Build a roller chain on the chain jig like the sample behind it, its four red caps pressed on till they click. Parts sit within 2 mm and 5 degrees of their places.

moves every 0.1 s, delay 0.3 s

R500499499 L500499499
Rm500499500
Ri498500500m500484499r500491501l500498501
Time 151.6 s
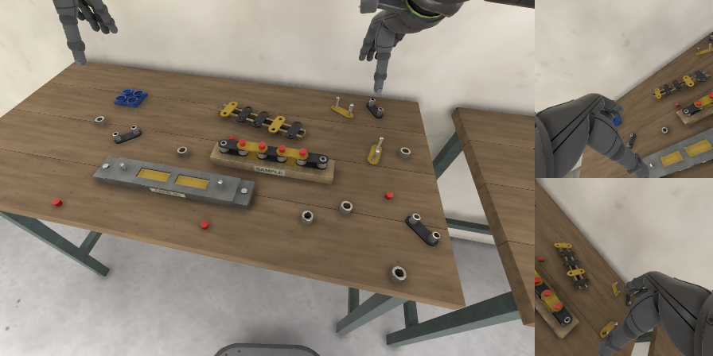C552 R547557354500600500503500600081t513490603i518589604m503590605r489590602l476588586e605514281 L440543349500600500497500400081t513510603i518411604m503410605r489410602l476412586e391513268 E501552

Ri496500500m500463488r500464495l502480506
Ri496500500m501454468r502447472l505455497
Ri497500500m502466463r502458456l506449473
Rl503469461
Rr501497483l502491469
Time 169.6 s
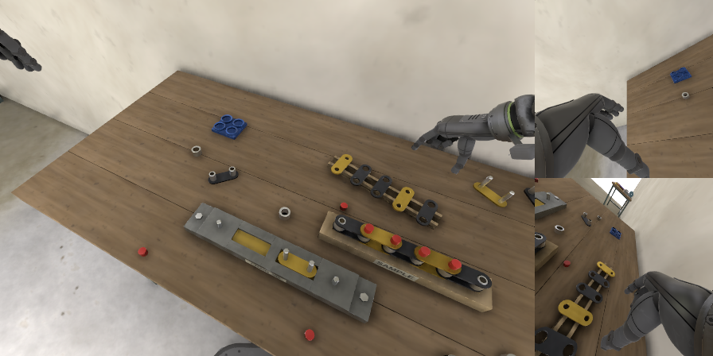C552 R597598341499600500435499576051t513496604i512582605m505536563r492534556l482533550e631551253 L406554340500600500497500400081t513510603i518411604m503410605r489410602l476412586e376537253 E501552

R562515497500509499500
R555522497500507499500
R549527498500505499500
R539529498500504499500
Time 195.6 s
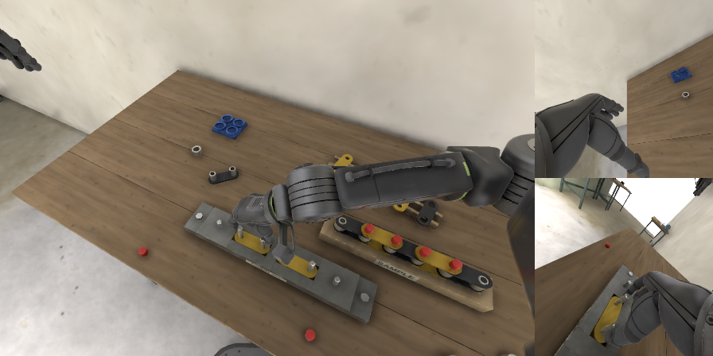C552 R495616306498600496411500545039t512504604i512572605m505538553r491536547l482535543e592565302 L406554340500600500497500400081t513510603i518411604m503410605r489410602l476412586e377537253 E501552

Rt500498500i500502500
R501496499t500498500i500502500
R501490499t500495500i500506500m500500501r500499501l500499501
R500483500500499500500t500491500i500510500m500499505r500498503l500500502
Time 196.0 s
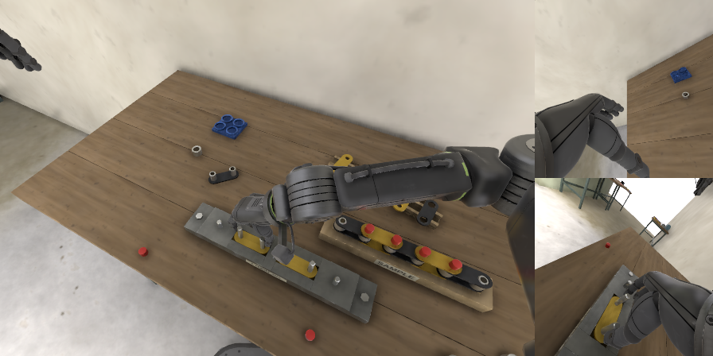C552 R495616306498600496411500545042t512502604i512574605m505538553r491536547l482535543e592565302 L406554340500600500497500400081t513510603i518411604m503410605r489410602l476412586e377537253 E501552

R498476506500498500500t500494500m500499506r500499505l500499503
R494474513500495500500m500499506l501498505
R489477526501489500500t501500500i501501500m500500504r500500502
R484484538501482500500m500500503r500500502l500500502
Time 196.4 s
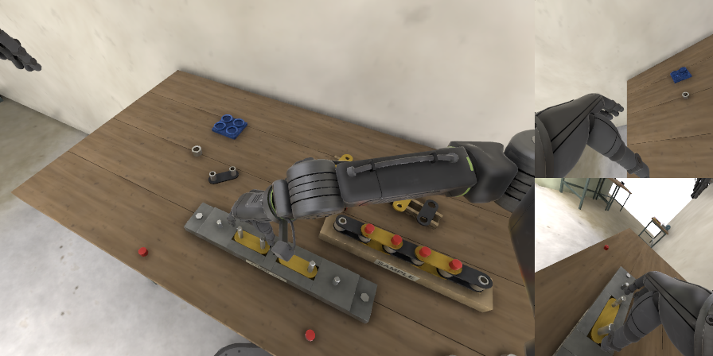C552 R495611307498600496410500544055t512493604i512584605m505536557r491534550l481535545e592562302 L406554340500600500497500400081t513510603i518411604m503410605r489410602l476412586e377537253 E501552

R479490551502475500500l500500501
R475494561502471500500r500500502l500500501
R472498565502469500500
R472501564502469501500r500500502l500500501
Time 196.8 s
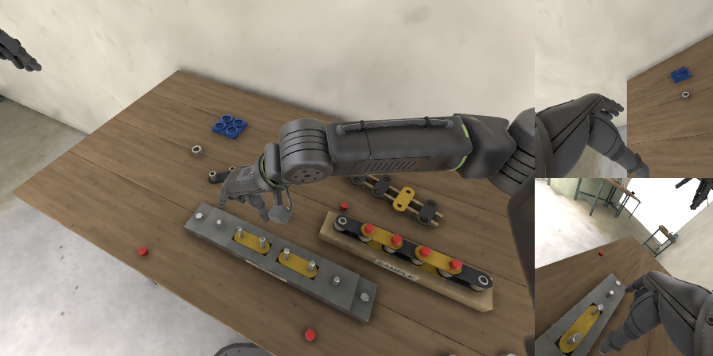C552 R491606316500600496405501531055t513493604i513585605m505536562r491534553l482533548e589557305 L406554340500600500497500400081t513510603i518411604m503410605r489410602l476412586e377537253 E501552

R475506556502472501500
R480510546502476502500
R486516533502480501500
R490522523502484501500
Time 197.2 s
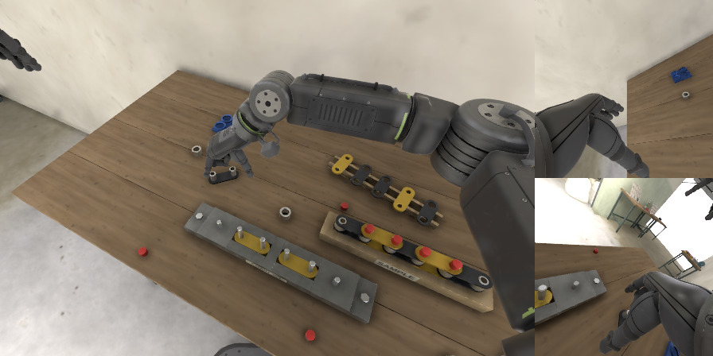C552 R480605341501600498400501491055t513493604i513585605m505536562r491534555l482533550e568560310 L406554340500600500497500400081t513510603i518411604m503410605r489410602l476412586e377537252 E501552

R494525515502489500500
R496525509502494500500e474506497
R499520505501497500500e482503498
R500513502e489499499
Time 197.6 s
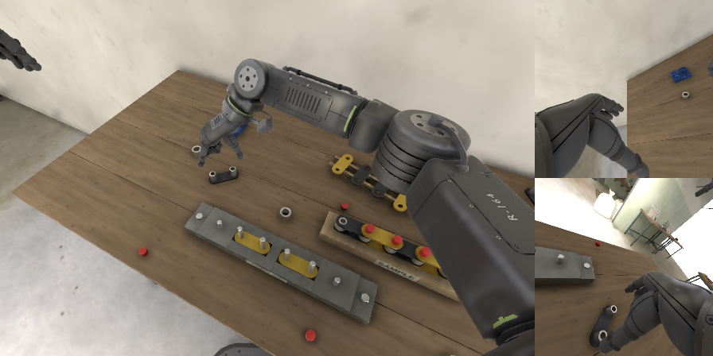C552 R476612351500600499404499471055t513493604i513585605m505536562r491534555l482533550e551564310 L406554340500600500497500400081t513510603i518411604m503410605r489410602l476412586e377537252 E501552

R501506500
hold
hold
hold
